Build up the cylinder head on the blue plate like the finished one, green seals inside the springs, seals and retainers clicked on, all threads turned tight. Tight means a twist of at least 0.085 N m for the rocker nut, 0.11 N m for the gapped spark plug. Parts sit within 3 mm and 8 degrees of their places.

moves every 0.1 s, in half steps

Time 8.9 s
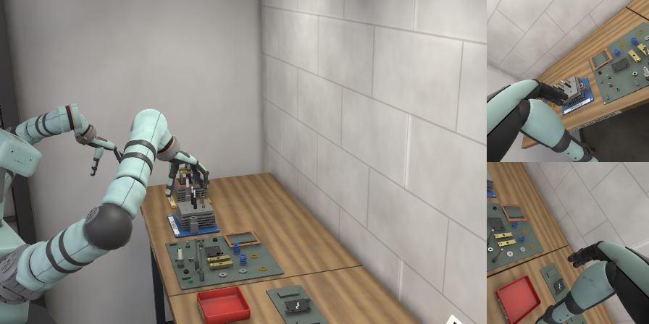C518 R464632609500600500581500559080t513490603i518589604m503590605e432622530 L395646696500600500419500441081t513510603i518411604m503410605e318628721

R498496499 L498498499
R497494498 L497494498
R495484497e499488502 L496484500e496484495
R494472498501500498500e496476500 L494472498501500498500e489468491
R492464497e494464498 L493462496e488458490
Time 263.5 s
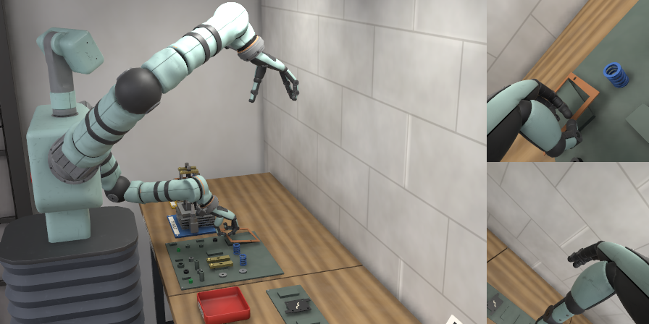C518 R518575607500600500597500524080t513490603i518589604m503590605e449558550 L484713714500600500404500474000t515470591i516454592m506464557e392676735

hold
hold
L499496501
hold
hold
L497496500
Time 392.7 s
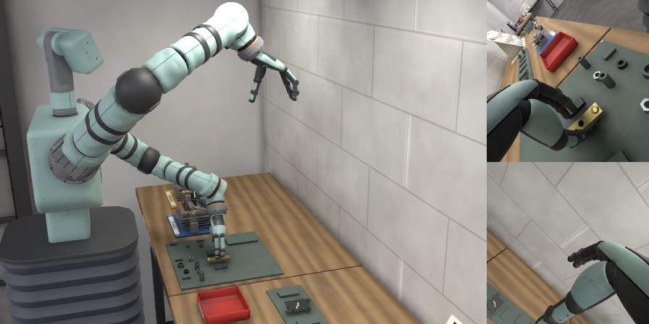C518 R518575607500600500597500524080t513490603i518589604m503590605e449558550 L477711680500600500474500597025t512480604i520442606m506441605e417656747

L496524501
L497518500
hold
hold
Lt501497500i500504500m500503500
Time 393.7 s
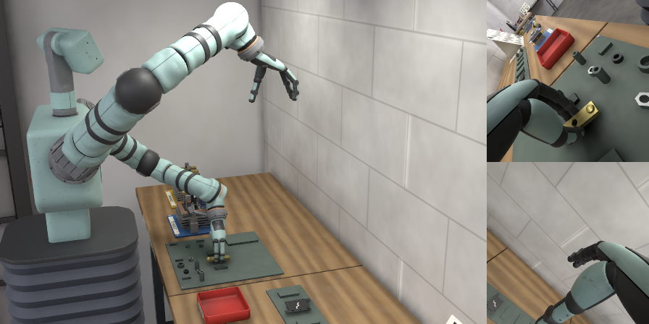C518 R518575607500600500597500524080t513490603i518589604m503590605e449558550 L477715680500600500474500597015t513476605i521449606m506447606e416658746

Lt500496499i499503499m499501499
Lt501490497i499504498m499503497
Lt502485496i499507498m499505497
Lt502486496m500506497
hold
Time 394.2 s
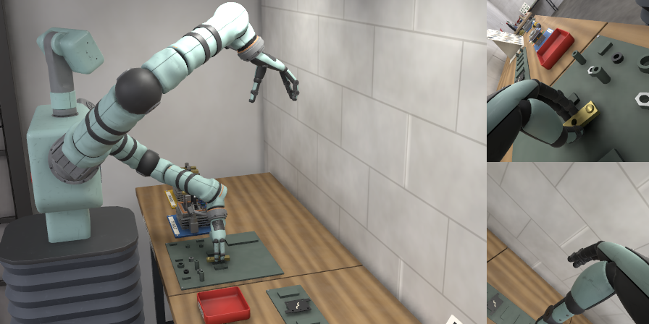C518 R518575607500600500597500524080t513490603i518589604m503590605e449558550 L477715680500600500474500597014t512474604i520449605m506447605e416658746

hold
L496486501
L496474504
L491466525
L483462549500498500500
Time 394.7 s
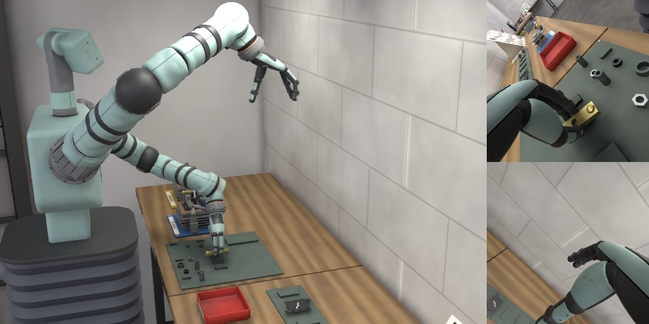C518 R518575607500600500597500524080t513490603i518589604m503590605e449558550 L476710684500600500474500597013t513474604i520449605m506448605e416655749

L475458570500496500500
L471456585500496500500
L469454592500496500500
L469456595500496500500
L469456595500496500500
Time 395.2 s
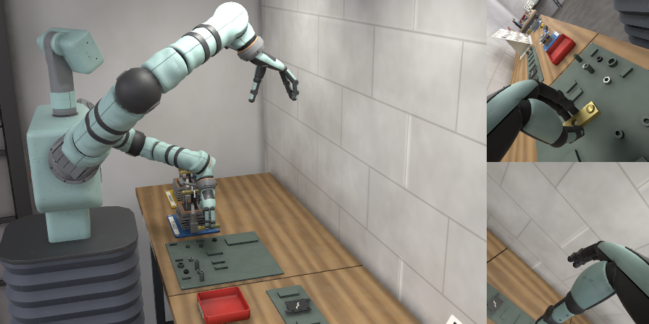C518 R518575607500600500597500524080t513490603i518589604m503590605e449558550 L468698708501600500470500595013t513474604i520449605m506448605e403645766

L470456594500496500500
L470458594501496501500
L469458595500496503500
L469460595499496501500
L470460594500496500500
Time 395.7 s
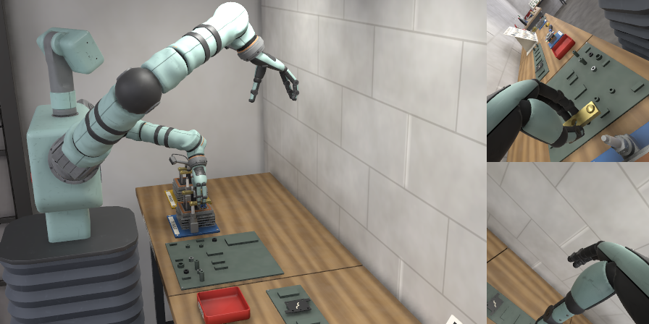C518 R518575607500600500597500524080t513490603i518589604m503590605e449558550 L460687735500600500466501594013t513474604i520449605m506448605e388632777

L471462591501496501500
L472468584501496501500
L478478564
L485488542500498500500
L491494520
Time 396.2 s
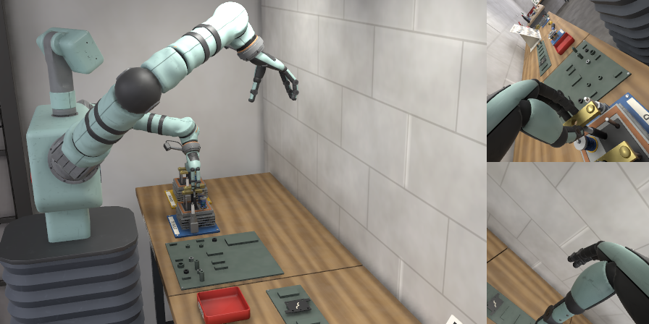C518 R518575607500600500597500524080t513490603i518589604m503590605e449558550 L455681753500600500463500593013t513474604i520449605m506448605e378623780

hold
hold
hold
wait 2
L499496496
hold
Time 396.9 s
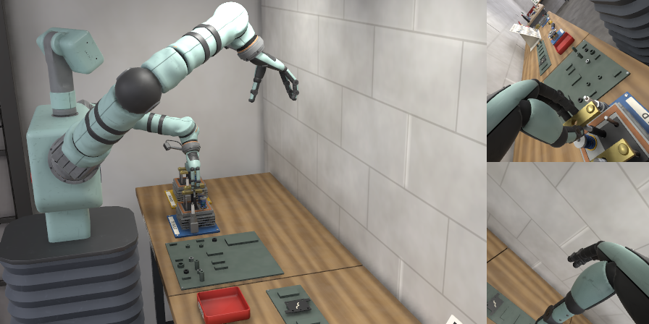C518 R518575607500600500597500524080t513490603i518589604m503590605e449558550 L455681753500600500463500593013t513474604i520449605m506448605e378622780

hold
hold
L497504500
L497512500
L499510499
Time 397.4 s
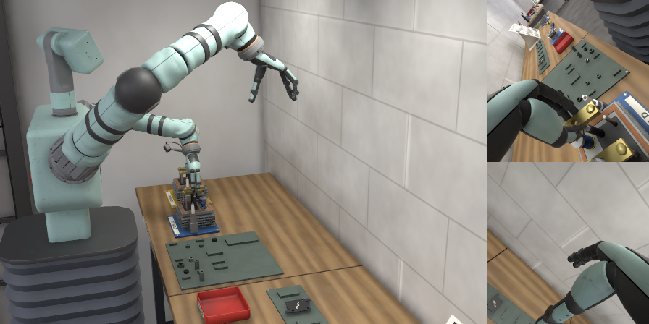C518 R518575607500600500597500524080t513490603i518589604m503590605e449558550 L455683753500600500463500593013t513474604i520449605m506448605e378623780

hold
L497502497
L497502497
hold
hold
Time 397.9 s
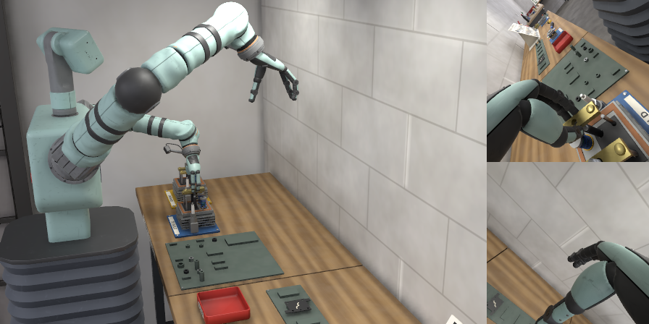C518 R518575607500600500597500524080t513490603i518589604m503590605e449558550 L455684753500600500463500593013t513474604i520449605m506448605e378624780

L499508499
L499518499
L497522500
L499520499
L497512497
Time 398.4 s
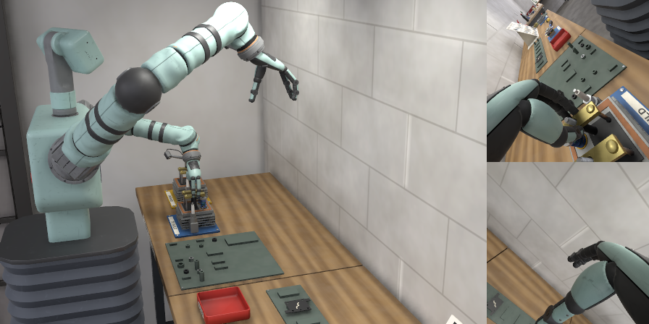C518 R518575607500600500597500524080t513490603i518589604m503590605e449558550 L455690753500600500463500593013t513474604i520449605m506448605e379628779

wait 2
Lt502490497i499506498m499504499
Lt501497499i500502499m500501499
Lt500501500i500499500m500499500
Lt500501500i500498500
Lt500502500i500498500m500498500
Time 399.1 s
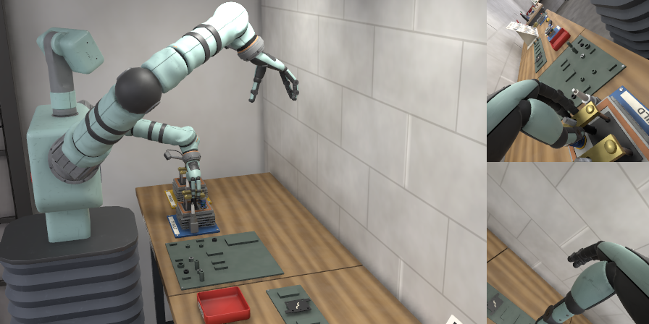C518 R518575607500600500597500524080t513490603i518589604m503590605e449558550 L455690752500600500463500593017t512476604i521448605m506446605e379628779

Lt500502500i500497500m500497500
Lt500503500i500497500m500496500
Li500495500m500498500
Lm500499500
Lm500499500
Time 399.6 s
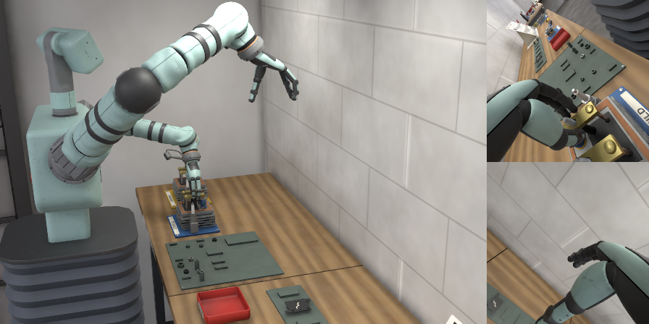C518 R518575607500600500597500524080t513490603i518589604m503590605e449558550 L455690752500600500463500593024t512479604i521443605m506443605e379628779

L499494499i499499500
L499482499
L499468499
L499462499
L499464499
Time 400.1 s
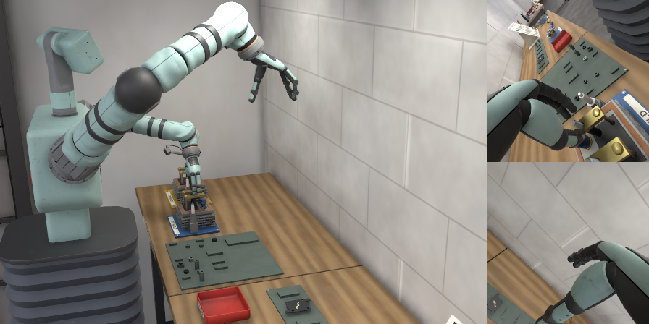C518 R518575607500600500597500524080t513490603i518589604m503590605e449558550 L455685753500600500463500593025t512479604i520442605m506442605e378625780

L499478499
hold
hold
L503488489
L509484478
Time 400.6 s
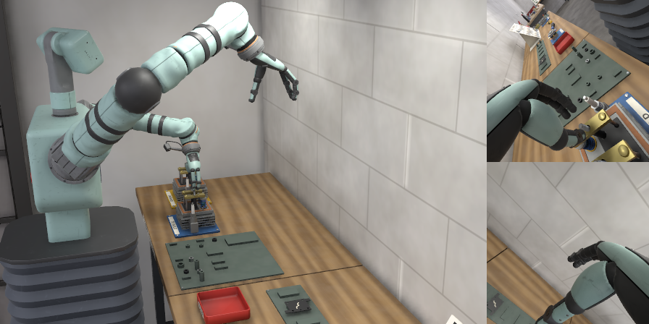C518 R518575607500600500597500524080t513490603i518589604m503590605e449558550 L455681752500600500463500593025t512479604i520442605m506442605e379623780

L521504458500498500500
L531530440500496500500
L537546432501496499500
L537556429501496499500
L536562430500496500500
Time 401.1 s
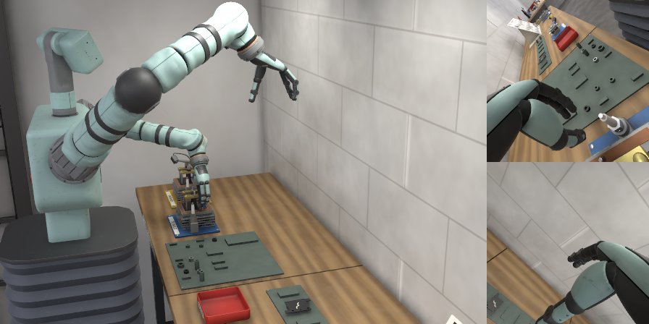C518 R518575607500600500597500524080t513490603i518589604m503590605e449558550 L464691736500600500461499592025t512479604i520442605m506442605e388633776

L533566433499496499500
L532566437499496499500
L527562447501496499500
L518548461
L511534476
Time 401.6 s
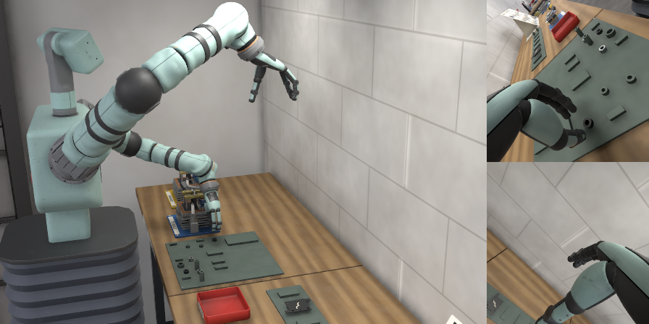C518 R518575607500600500597500524080t513490603i518589604m503590605e449558550 L472708721499600500458499591025t512479604i520442605m506442605e399647767

L505516490
hold
L497498500
hold
hold
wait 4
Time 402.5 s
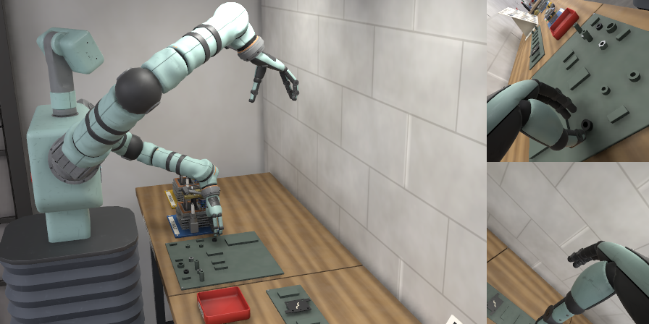C518 R518575607500600500597500524080t513490603i518589604m503590605e449558550 L473711720500600501458499591025t512479604i520442605m506442605e399649765

L494512500
L494528500
L496526498
L496516498
L497506500
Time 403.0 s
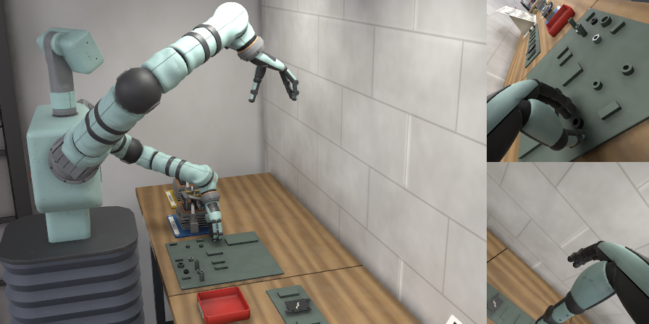C518 R518575607500600500597500524080t513490603i518589604m503590605e449558550 L472716720500600500458500591025t512479604i520442605m506442605e399651764

hold
hold
L499498499t501497500i500503500m500502500
Lt501495500i500505500m500504500
Li500505500m500504500
Lt500496500i500506500m500504500
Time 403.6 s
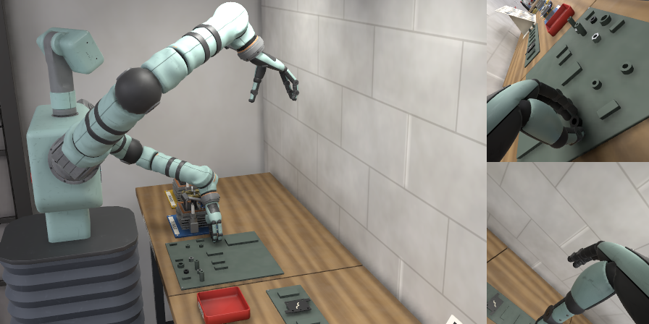C518 R518575607500600500597500524080t513490603i518589604m503590605e449558550 L473717720500600500458500591018t513476604i520445606m506445605e399652763

Lt500496500i500506500m500504500
Li500506500m500504500
Lt500496500i500506499m500505500
Lt500501500i500501499m500505500
Lt500499500i500502499m500501500
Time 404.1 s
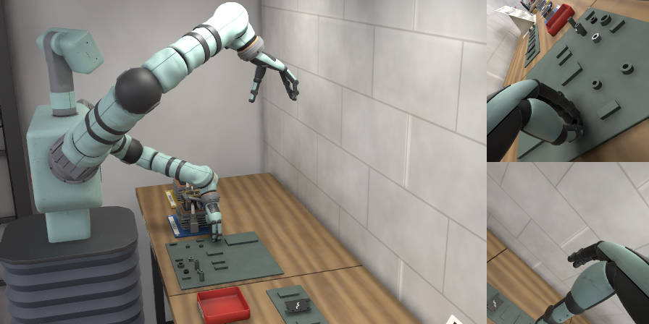C518 R518575607500600500597500524080t513490603i518589604m503590605e449558550 L473717720500600500458500591011t512474605i520451606m506450605e399652763

Lt501494498i499504499
Lt501489497i499506499m499502499
Lt501487496i499507498m499504498
hold
Lm500505498
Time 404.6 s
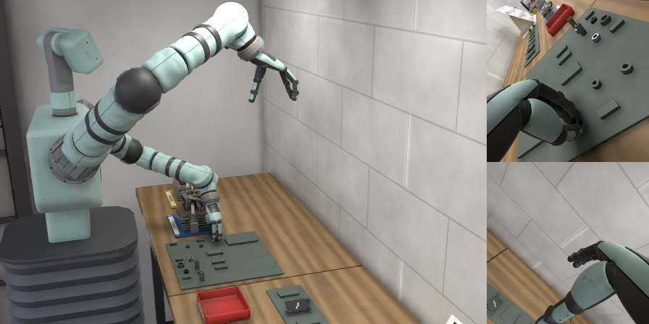C518 R518575607500600500597500524080t513490603i518589604m503590605e449558550 L473717720500600500458500591008t512472604i521451606m505451605e399652763

Lt502489497i498507498
hold
hold
L499488501
L499476501
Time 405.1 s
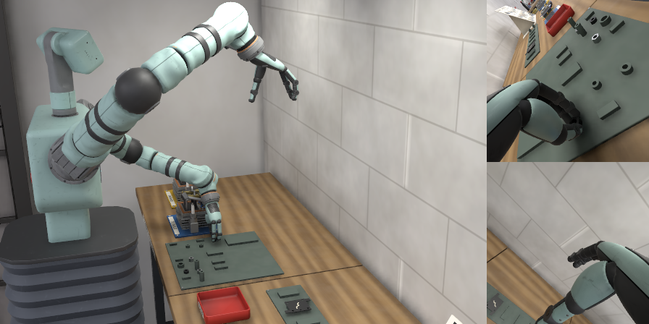C518 R518575607500600500597500524080t513490603i518589604m503590605e449558550 L473716720500600500458500591008t513472604i520451606m505451605e399651764

L497454503
L494434508
L485420522499502501500
L481414538497504500500
L474422552499506499500
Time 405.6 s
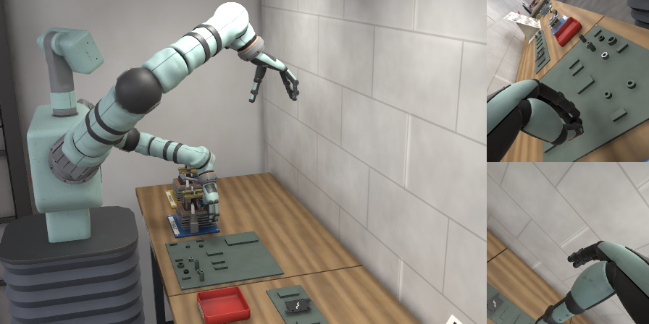C518 R518575607500600500597500524080t513490603i518589604m503590605e449558550 L470698725500600500459500591008t513472604i520451606m505451605e396641771

L468432563500508500500
L464442573499510501500
L461450578499510501500
L459462582501508501500
L459470585501510501500
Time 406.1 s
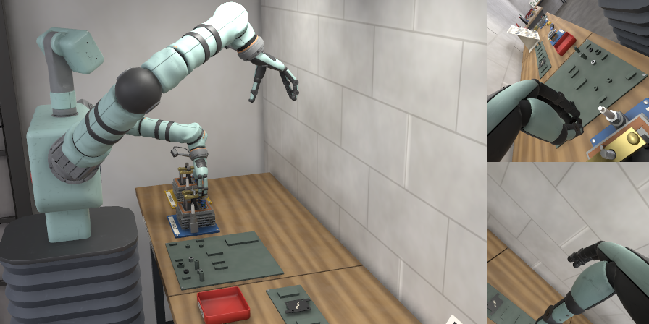C518 R518575607500600500597500524080t513490603i518589604m503590605e449558550 L461684745500600500466500594008t513472604i520451606m505451605e385628779

L459478582500510500500
L461484578500508500500
L469494560500508500500
L478502540
L489504521501502501500
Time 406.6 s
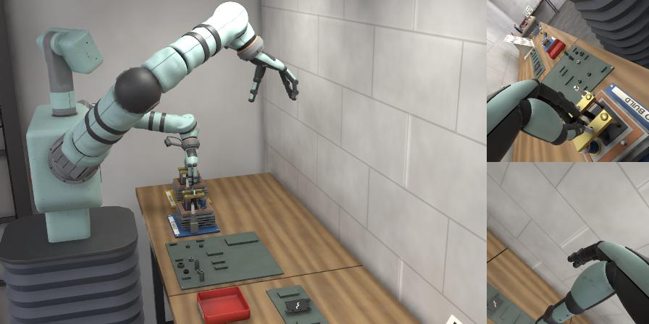C518 R518575607500600500597500524080t513490603i518589604m503590605e449558550 L452681764501600499474501596008t513472604i520451606m505451605e378622780

Lt500490497
L499498499
hold
hold
hold
hold
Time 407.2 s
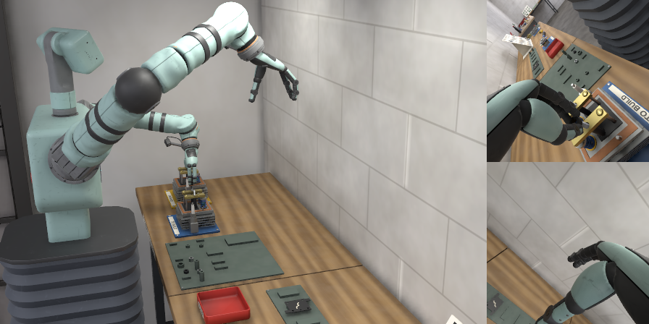C518 R518575607500600500597500524080t513490603i518589604m503590605e449558550 L452682765500600500474500597008t513472604i520451606m505451605e378623780

L497500497
L496504496
L497504494
L499502496
L500502497
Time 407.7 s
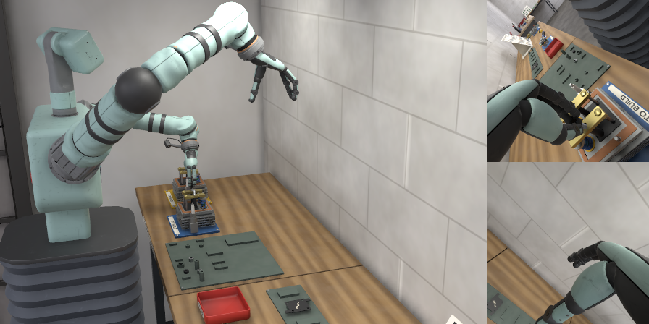C518 R518575607500600500597500524080t513490603i518589604m503590605e449558550 L451683764500600500474500597008t513472604i520451606m505451605e378623780

L499502499
hold
hold
hold
L497512497
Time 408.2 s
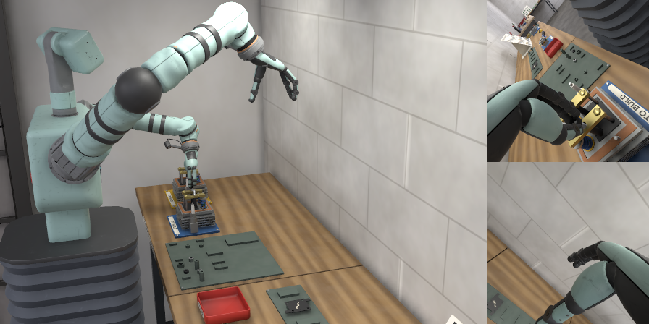C518 R518575607500600500597500524080t513490603i518589604m503590605e449558550 L451684764500600500474500597008t513472604i520451606m505451605e378624780

L497522497
L499516499
hold
hold
hold
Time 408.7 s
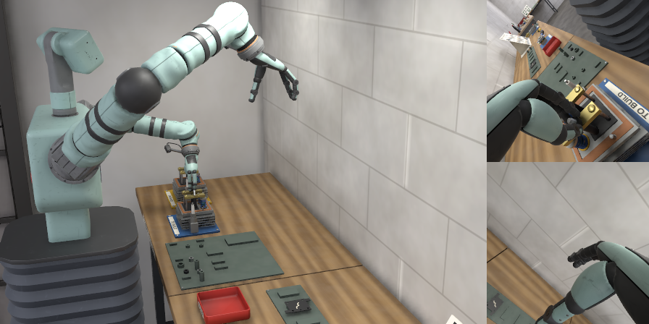C518 R518575607500600500597500524080t513490603i518589604m503590605e449558550 L451688764500600500474500597008t512472604i520452606m505451605e378626780

hold
hold
Lt500495499i499504499m500502499
Lt499500500i500501500m500501500
Lt500501500i500499500m500499500
Lt500501500i500498500m500498500
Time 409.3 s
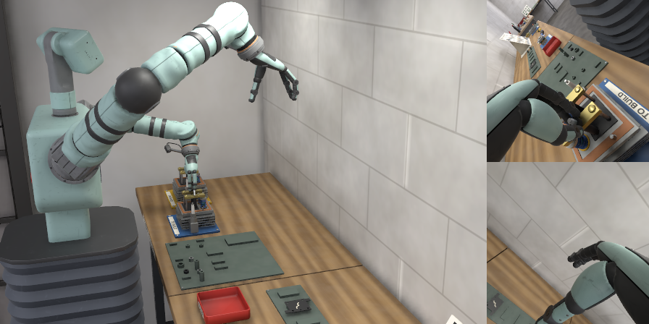C518 R518575607500600500597500524080t513490603i518589604m503590605e449558550 L451687764500600500474500597011t512474605i520451606m505450605e378626780

Lt500502500i500498500m500497500
Lt500502500i500497500m500497500
Lt501506500i499492499m500494500
Lt501504500i500493499
hold
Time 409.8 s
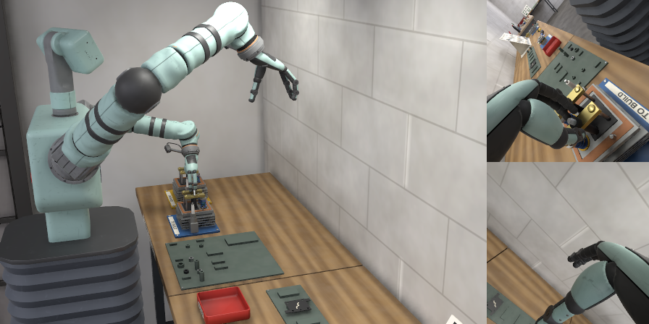C518 R518575607500600500597500524080t513490603i518589604m503590605e449558550 L451688764500600500474500597023t513479605i520443605m505444605e378626780

Li500499500
L499490499
L499480499
L497472497
L496470498
